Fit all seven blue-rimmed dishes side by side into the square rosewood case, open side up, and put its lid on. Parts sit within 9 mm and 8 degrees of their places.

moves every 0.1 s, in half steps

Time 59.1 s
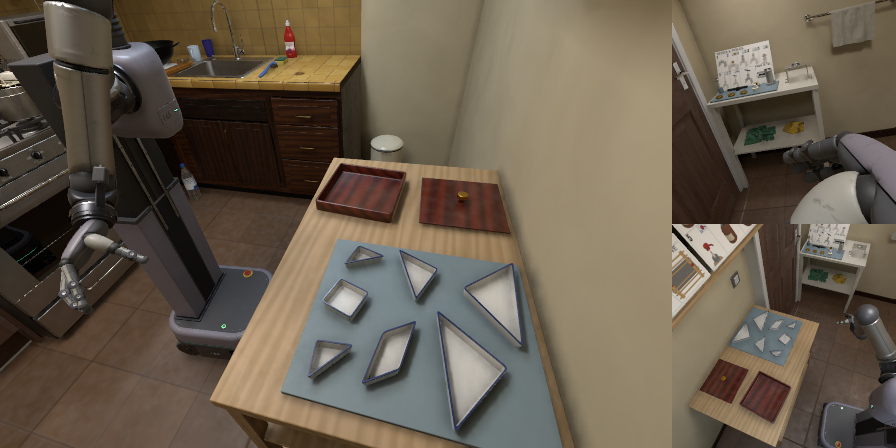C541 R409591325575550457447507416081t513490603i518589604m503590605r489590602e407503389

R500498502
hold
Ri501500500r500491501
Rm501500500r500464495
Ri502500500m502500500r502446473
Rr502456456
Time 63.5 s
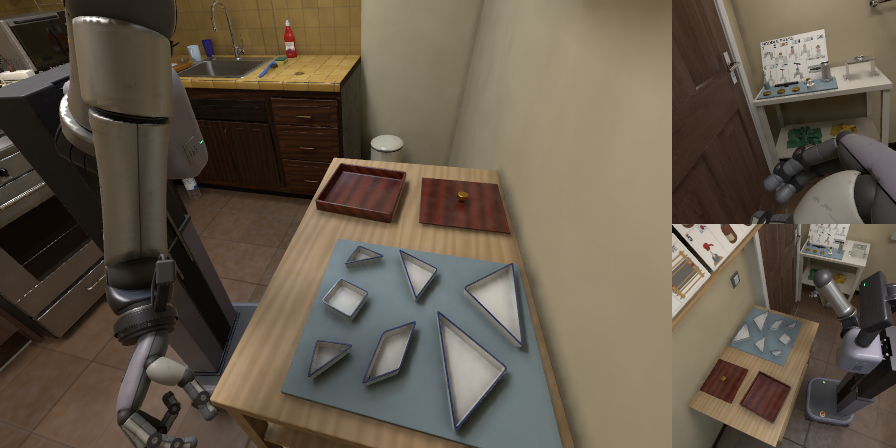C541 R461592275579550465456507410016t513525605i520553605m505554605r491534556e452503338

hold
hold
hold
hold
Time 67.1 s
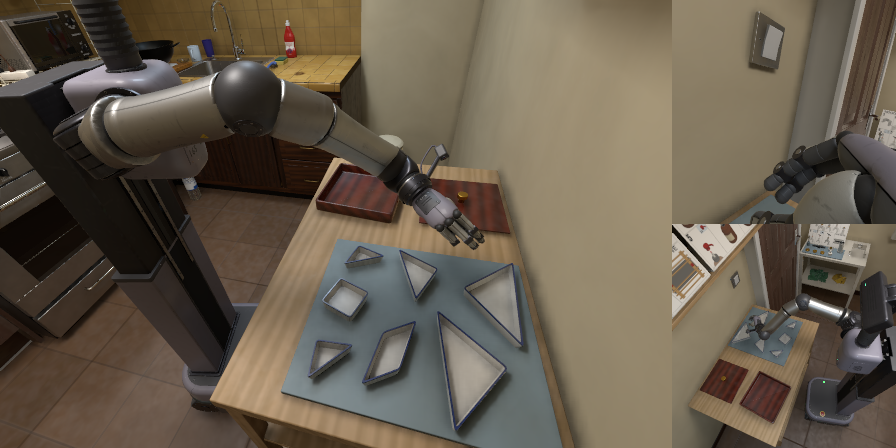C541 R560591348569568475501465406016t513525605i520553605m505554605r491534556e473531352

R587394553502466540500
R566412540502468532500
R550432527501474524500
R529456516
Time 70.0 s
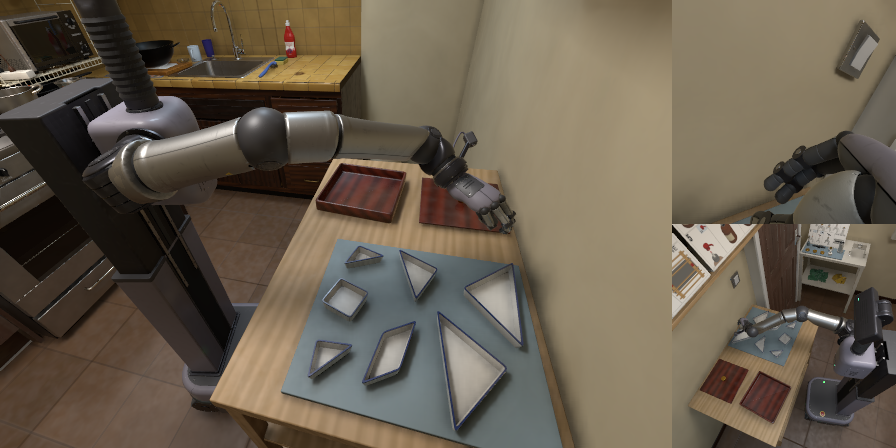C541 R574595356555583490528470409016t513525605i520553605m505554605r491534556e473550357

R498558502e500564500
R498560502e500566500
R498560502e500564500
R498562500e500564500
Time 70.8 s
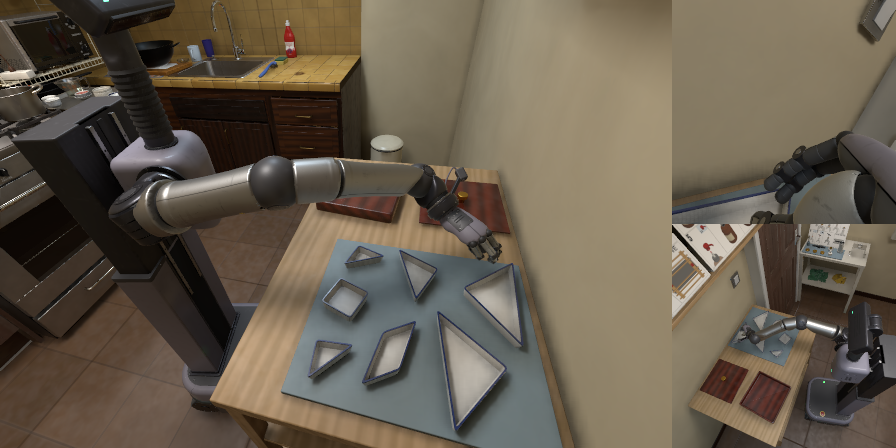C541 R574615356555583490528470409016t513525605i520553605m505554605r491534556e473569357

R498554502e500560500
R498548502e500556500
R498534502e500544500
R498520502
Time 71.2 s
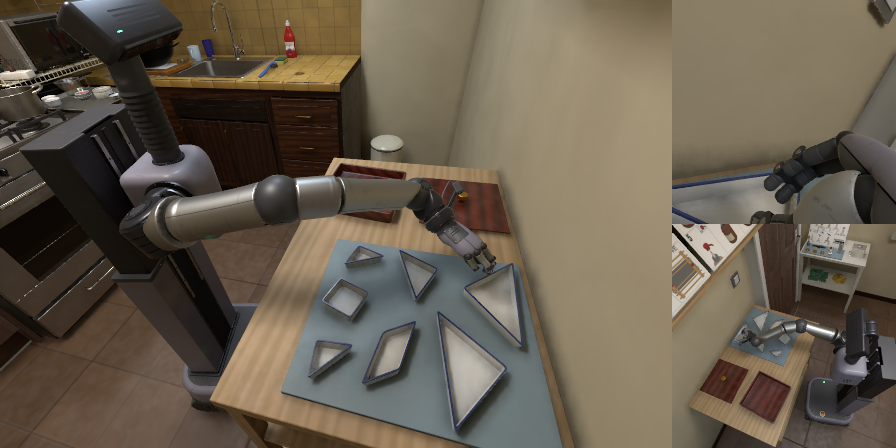C541 R574623356554583489528470409016t513525605i520553605m505554605r491534556e473578357

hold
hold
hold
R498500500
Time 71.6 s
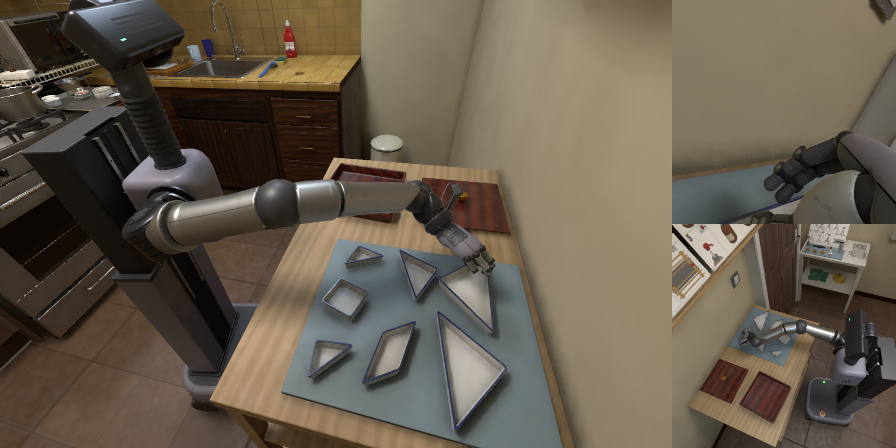C541 R574624356555583490528470409016t513525605i520553605m505554605r491534556e473580357

R496500502498500500500
R486498509496500506500
R475498517493498512500
R463502526489496521500
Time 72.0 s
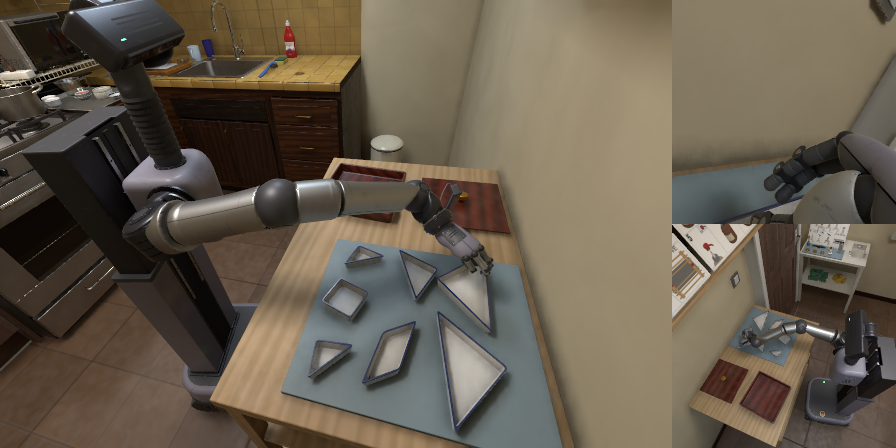C541 R572624357553584488529470409016t513525605i520553605m505554605r491534556e473579357

R456506533485496525500
R458514531485496525500
R464518528487496521500
R475516519
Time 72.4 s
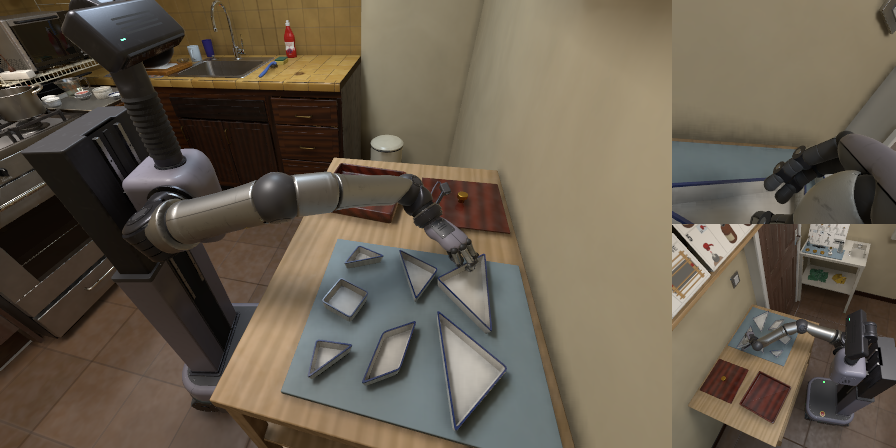C541 R566626361542589483535467412016t513525605i520553605m505554605r491534556e472577358

hold
hold
hold
hold
R494512502500500502500
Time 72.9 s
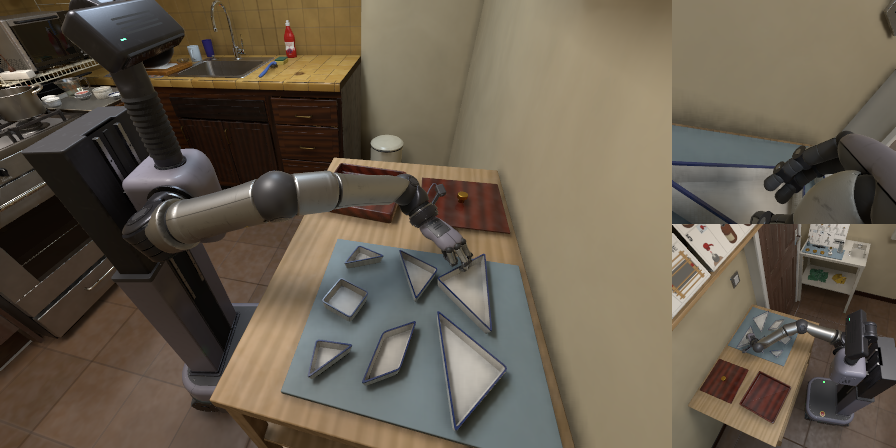C541 R564628362540590482536467413016t513525605i520553605m505554605r491534556e472576359

R492526504
R490538505
R492542504t500502500i500499500m500499500
R494538502t500506498i500497499m500497499r500500499
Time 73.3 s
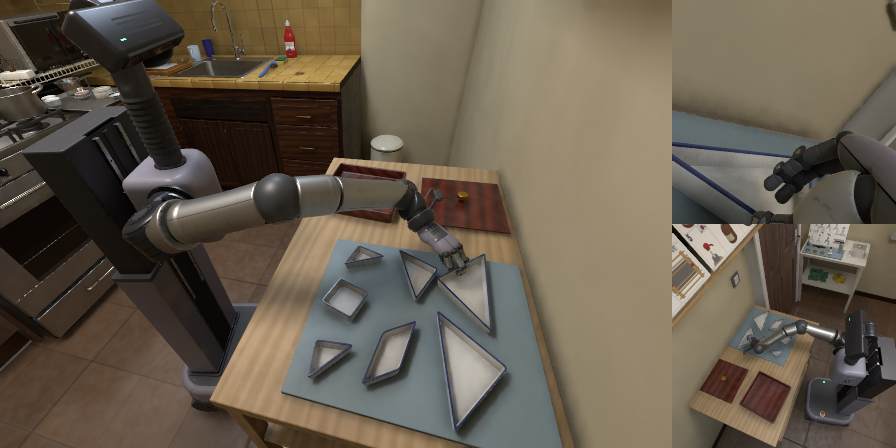C541 R564632363539590482537467413016t513525605i520553605m505554605r491534556e473578359

R496532502t500501500i500499500m500499500r501500500
R498520500m500499500
hold
hold
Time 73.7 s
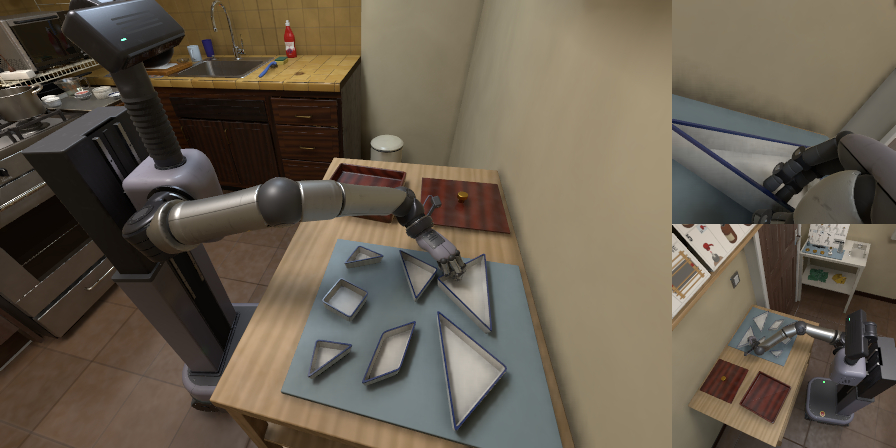C541 R563637363539590482537467413013t513527604i520552605m505552605r492534555e473580359

Rt500504500i500496500m500496500r499500500
Rt500505500i500495500m500495500
Rt500506500i500494500m500495500
R498498502t500505500i500494500m500495500
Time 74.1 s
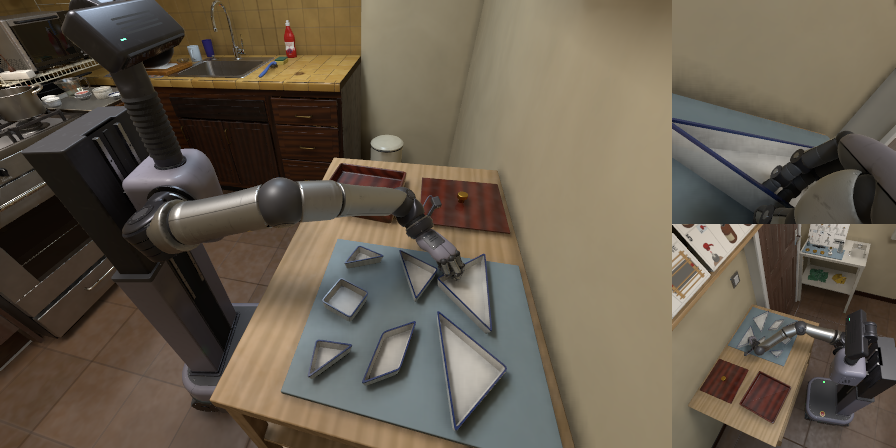C541 R563637363539590482537467413007t513530605i520549606m505548605r491534555e473580359

Rt500501500i500494500m500495500
Rt500502499i500497499m500498499
Rt500506498i499497498m500498498
Rt501512496i498496497m500497497r500500498
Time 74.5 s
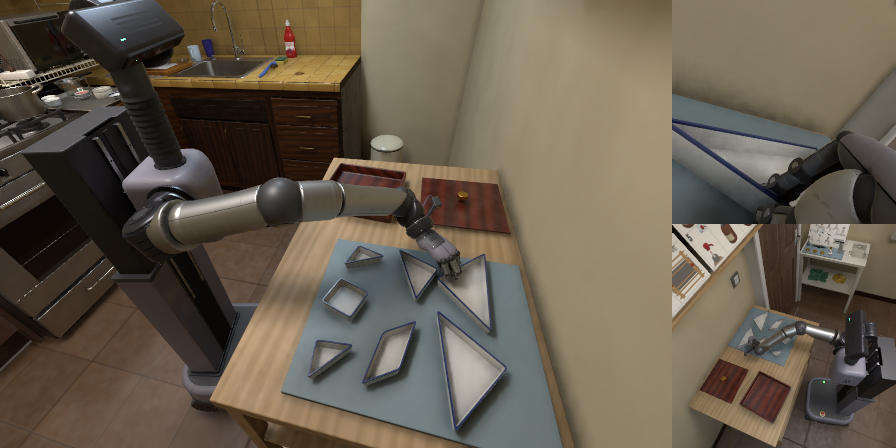C541 R563637363539590482537467413002t513530605i520544606m505545605r491534555e473580359

Rt501514495m500496498
Ri499496497r500500497
Rt502513496i499494498m499495498
Ri499493498m499494498r500500498
Rr500500498
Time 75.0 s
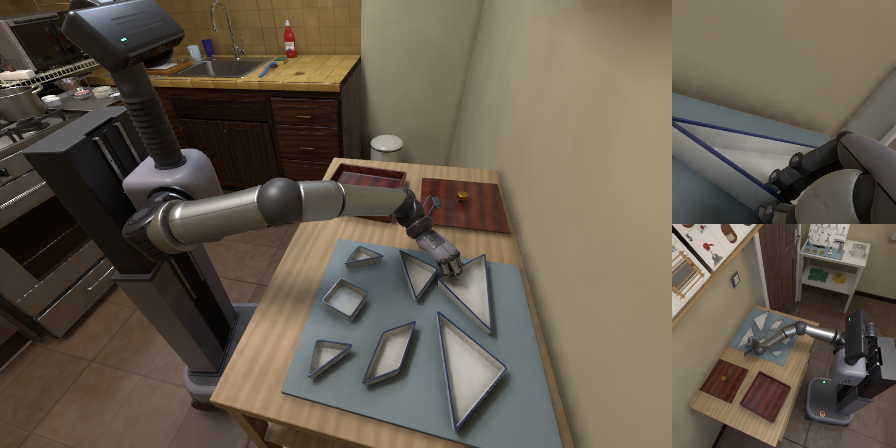C541 R563637363539590482537467413000t513533604i520545606m505546605r491534552e473580359

hold
Rm500494497r500500498
R498494500
R498478500r500501498
R498454502
R498422502
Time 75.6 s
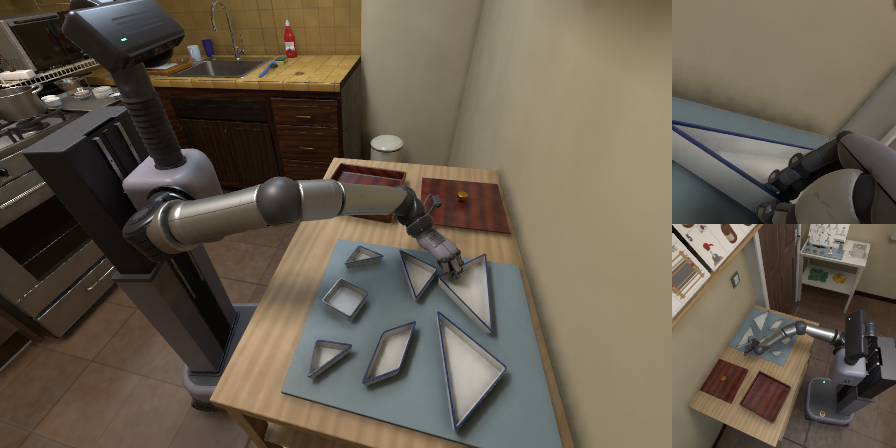C541 R563636363539590482537467413000t513533605i520545606m506545605r491534549e473579359

R496396504500498500500r500501498
R489380517500494500500
R480376535500486500500
R462400566500472500500
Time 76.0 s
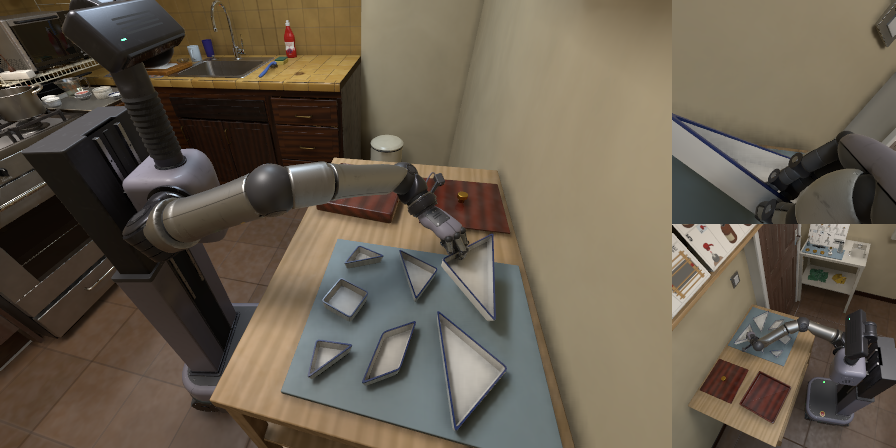C541 R562619365539591483539468414000t513533605i520546606m506546605r491535547e470571358

R449432591498460500500
R438464608498452500500
R435482614500450500500
R433492618500448500500
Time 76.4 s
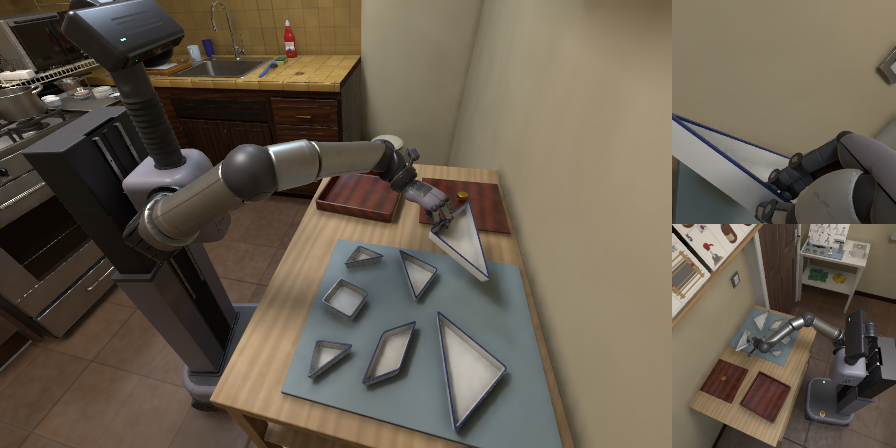C541 R555611380542591492557467425000t513533605i520546606m506546605r491535547e464561356

R431496618500448500500
R431498618500448500500
R433498618500448500500
R433498618500448500500
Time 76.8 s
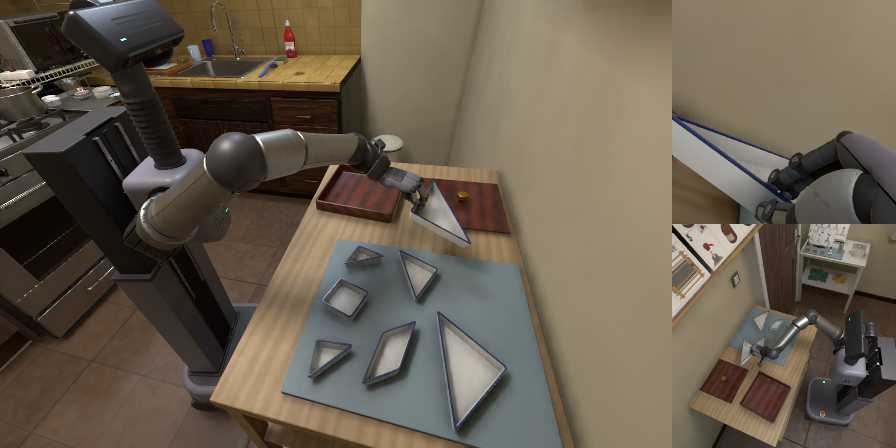C541 R545610398542591504576467443000t513533605i520546606m506546605r491535547e461556355

R433498618500448500500
R433498620500448500500
R433498618502448500500
R435498618502448500500
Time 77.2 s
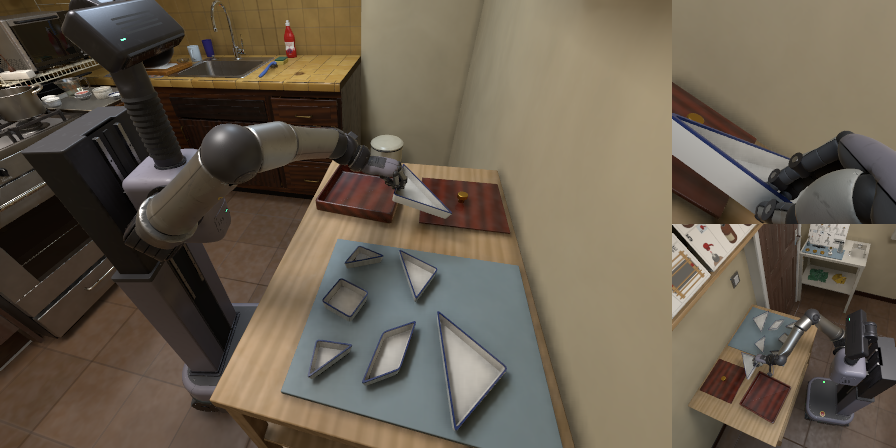C541 R536610414540591514587467463000t513533605i520546606m506546605r491535547e459553357

R435498618502446500500
R435496618500446500500
R435496620500446500500
R435496620500448500500e508510530
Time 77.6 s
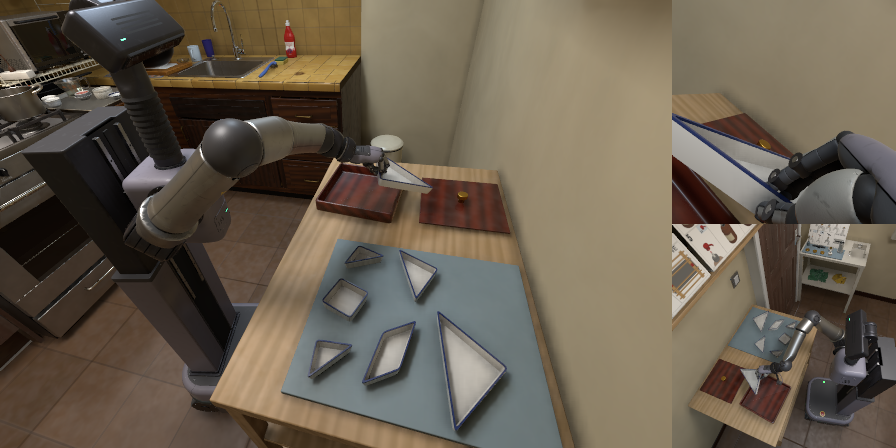C541 R525610435533591526594468492000t513533605i520546606m506546605r491535547e459553360

R437500618500448500500
R440502610502452500500
R446506599502456500500
R455510581502464500500
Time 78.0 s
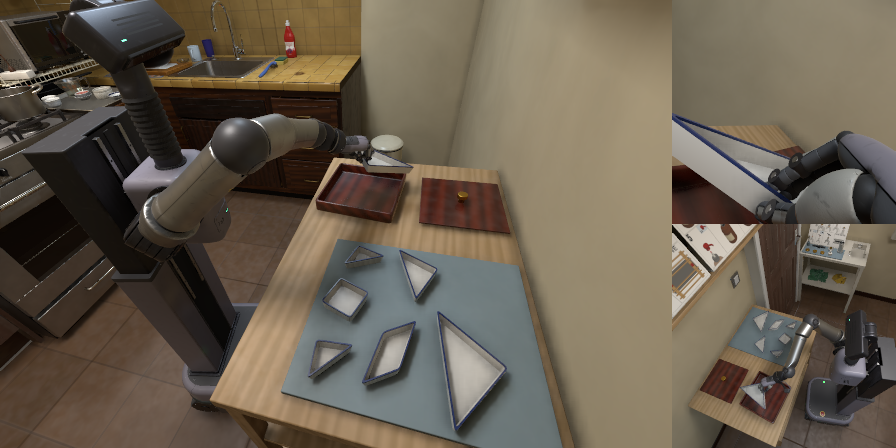C541 R515611453525591534593468517000t513533605i520546606m506546605r491535547e460555366

R464512562500472500500
R478508539
R487502521
R494500508502496498500
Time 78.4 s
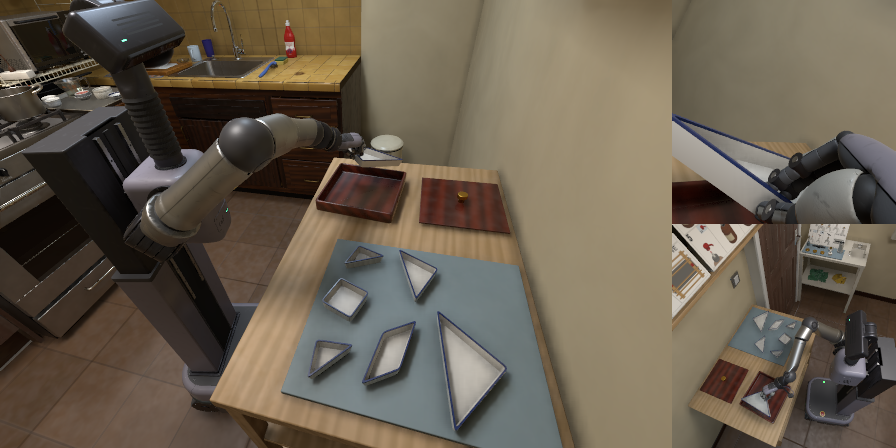C541 R511613461520591536591468528000t513533605i520546606m506546605r491535547e461556369

hold
R498498500
hold
R498500500
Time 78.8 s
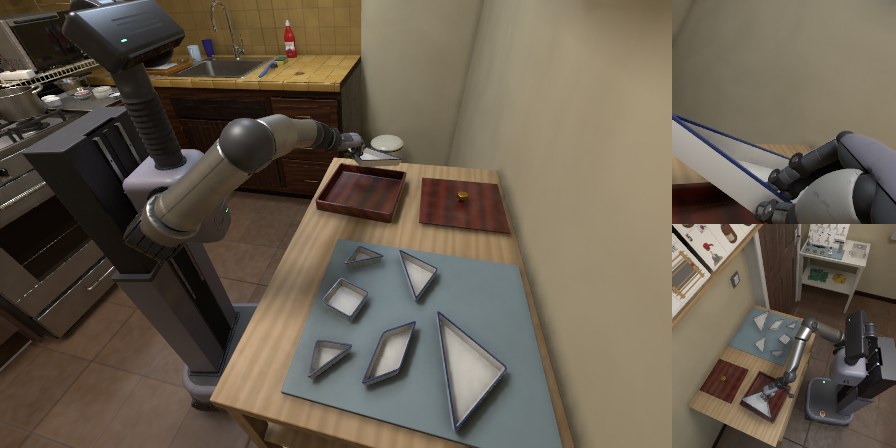C541 R511613461521590537590468529000t513533605i520546606m506546605r491535547e461557369

R500512502500498500500
R502528504500496500500
R504542504500494498500
R504550504500492498500
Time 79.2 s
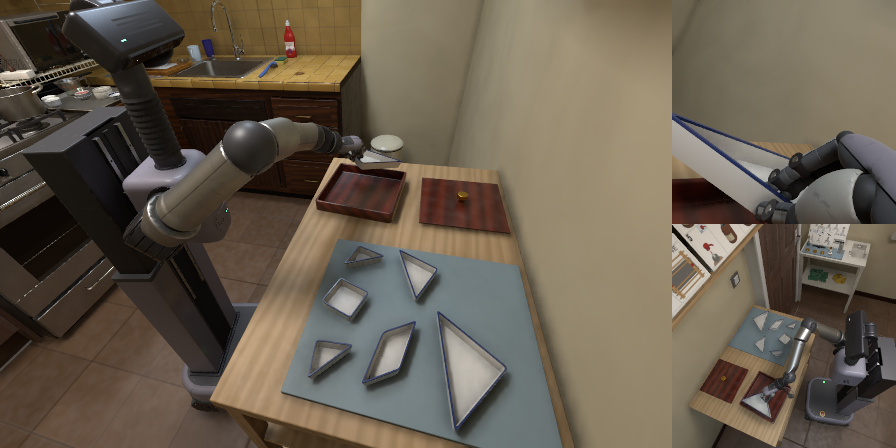C541 R511616462520591538590468530000t513533605i520546606m506546605r491535547e463558370

R502552502
R500550502
R498546502
R498542500
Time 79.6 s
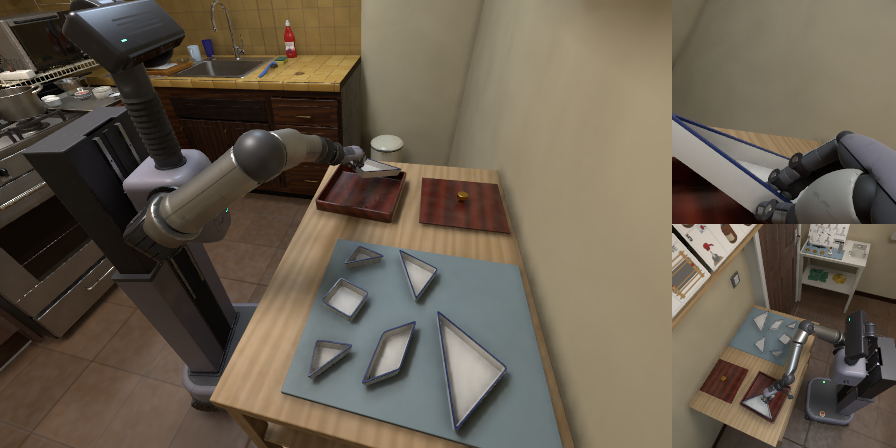C541 R512624462519590538589467533000t513533605i520546606m506546605r491535547e465563370

R498540500
R498538500
R498536500
R498534502502498500500
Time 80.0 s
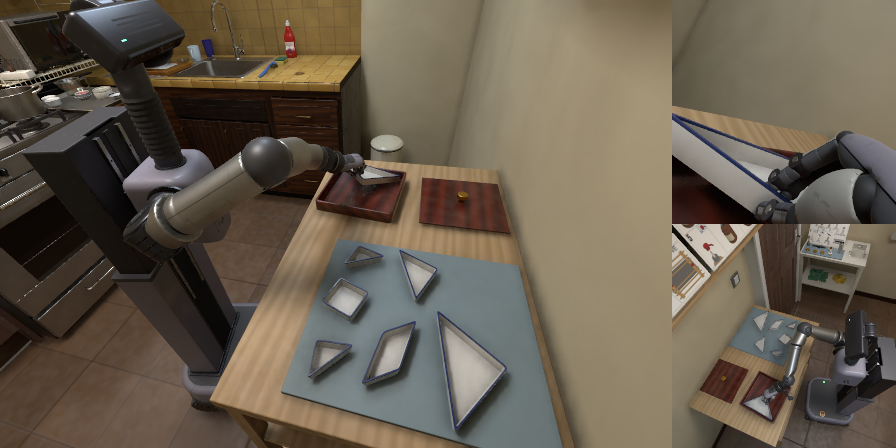C541 R512630462519591538589467533000t513533605i520546606m506546605r491535547e467566371

R500532504
R500530506
R502528506500498500500e512526503
R502524504
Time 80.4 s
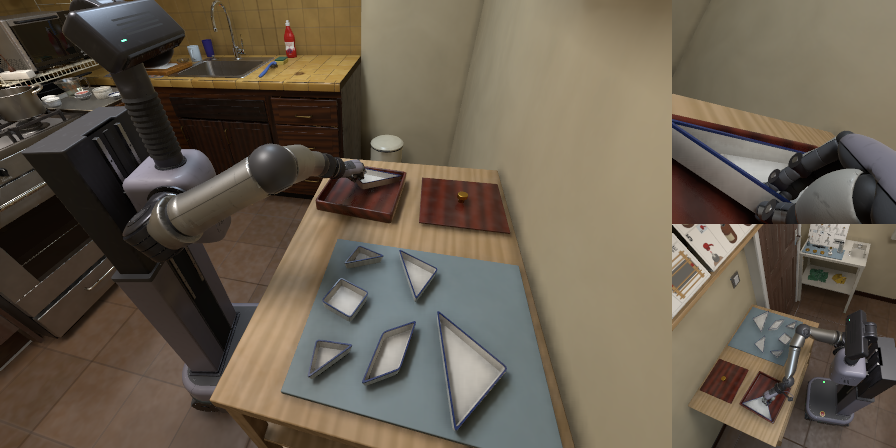C541 R512636463519590539588467533000t513533605i520545606m506545605r491535547e469570372

R500516502
hold
hold
hold
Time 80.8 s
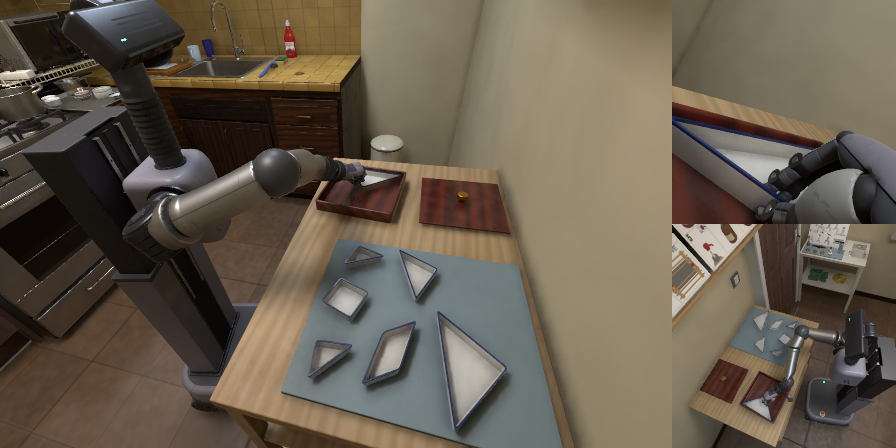C541 R512638463519590539588467534000t513533605i520545606m506545605r491535547e470572372

hold
hold
hold
R500500500
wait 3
R500498500t501509497i499494498m499496498r500501500
Rt500503499i500498499m500499499r500501500
Rt500499500i500501500m500501500r500499500
Rt500498500i500502500m500502500r500499500
Rt500497500i500503500m500503500
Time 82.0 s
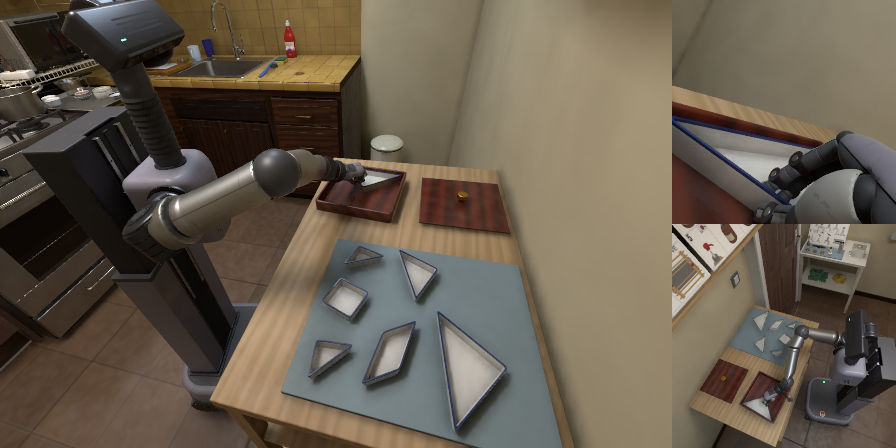C541 R512638463519590539588467534004t513531605i521547606m506547605r491535547e470572372

Rt500496500i500504500m500504500
R498498500t500494500i499507500m500506500r500499504
Rr500498505
Rt500497500r500498505
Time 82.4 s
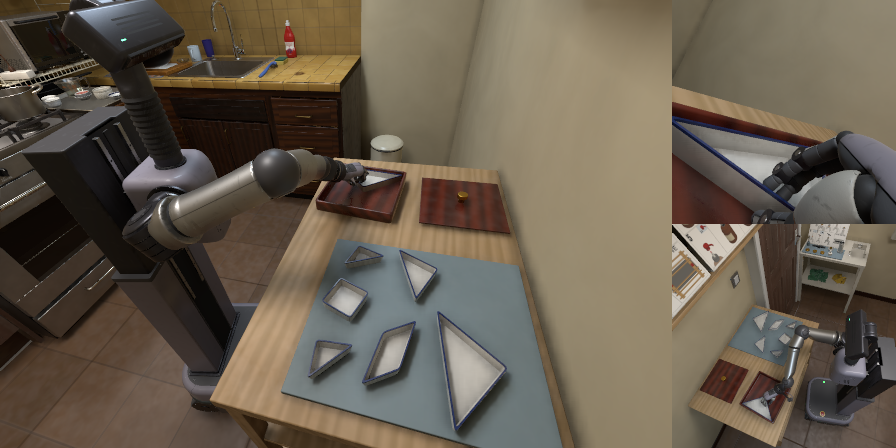C541 R512638463519590539588467534015t513525605i520553606m506553605r491534551e470572372

Rr500500505
R500492500
R498472500
R500446496
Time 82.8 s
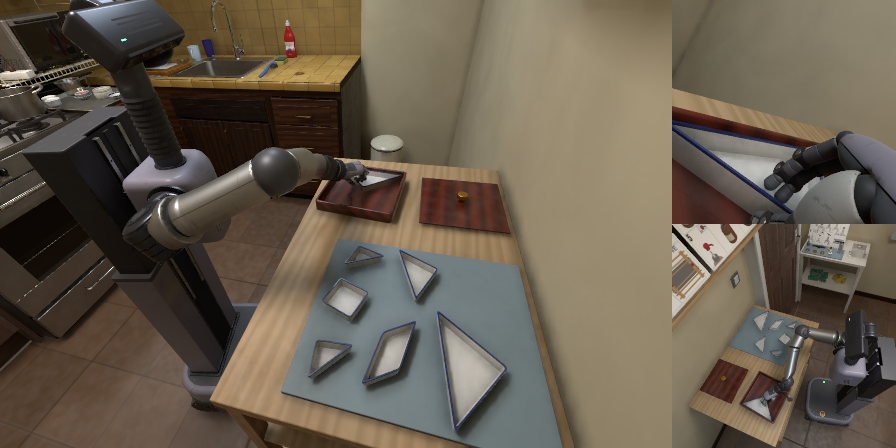C541 R512636463519590539588467534017t513525605i520554606m506553605r491534555e470572372

R505422482500504502500r500500501
R514414457500510504500
R526428422500518506500e472448440
R536450392500524508500e477462421
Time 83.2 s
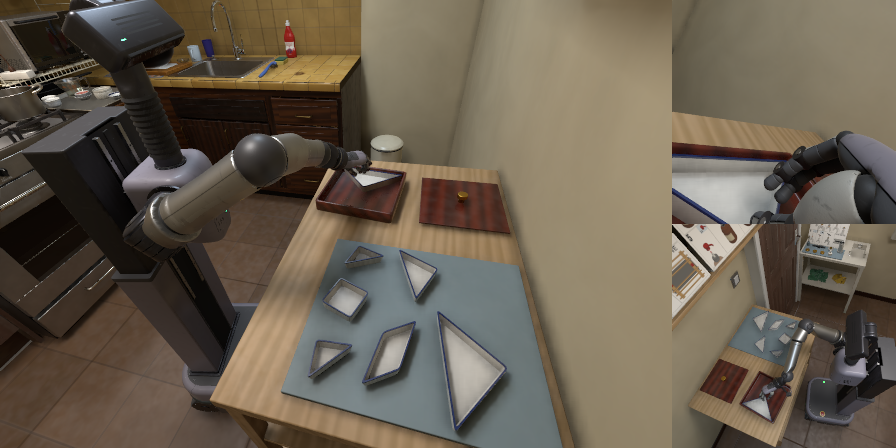C541 R515624456519591538591469529017t513525605i520554606m506553605r491534555e466563367

R543474371503530510500
R546488363505532510500
R546496361506532508500
R546498361508532506500
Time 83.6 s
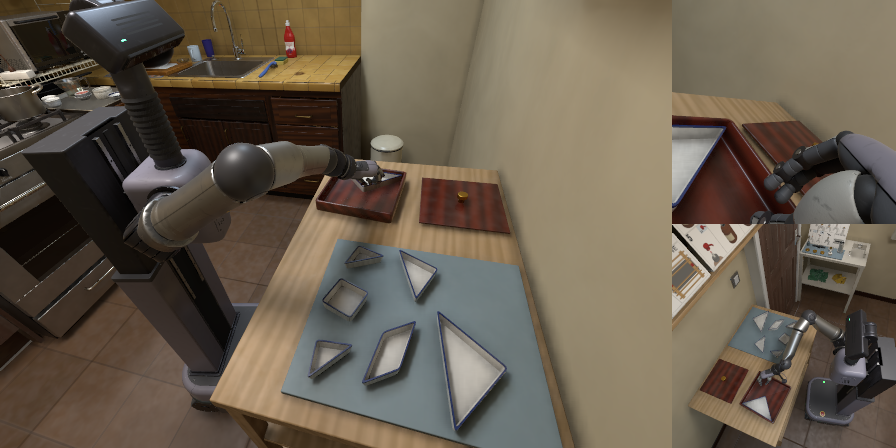C541 R522622435521591537595473512017t513525605i520554606m506553605r491534555e463560353

R546500359508532504500e478510405
R546500359510532501500e476516405
R546500359510532501500e475520407
R544500359510532499500
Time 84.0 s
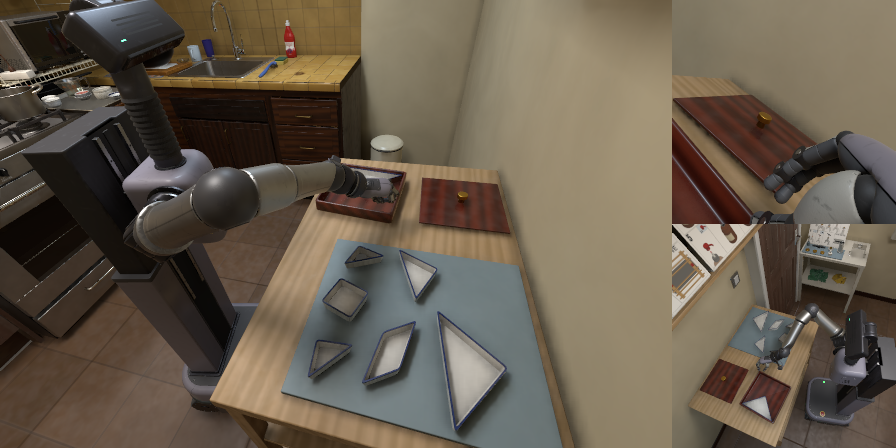C541 R529622413526589538596474495017t513525605i520554606m506553605r491534555e460562339

R544500359510532499500
R544500361510532499500
R546500361510532499500
R546500361510532501500
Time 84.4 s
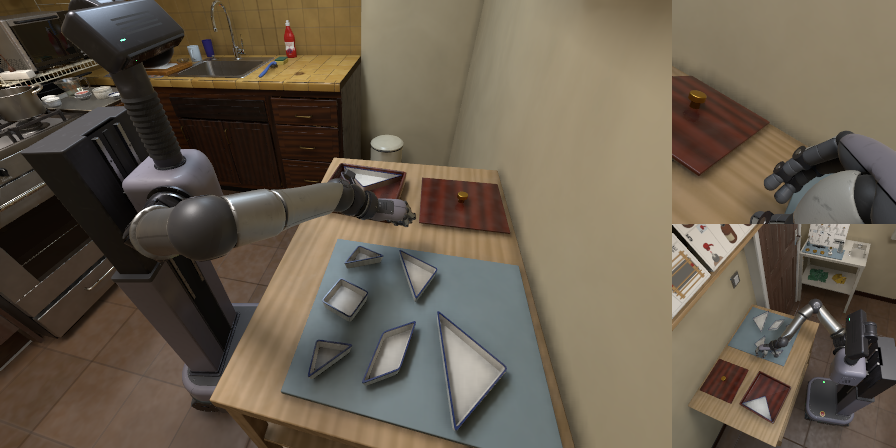C541 R537622391533586538594475477017t513525605i520554606m506553605r491534555e455565327

R546498361508532506500e469520448
R546498361509532510500
R546498361509532514500
R548498361509532516500
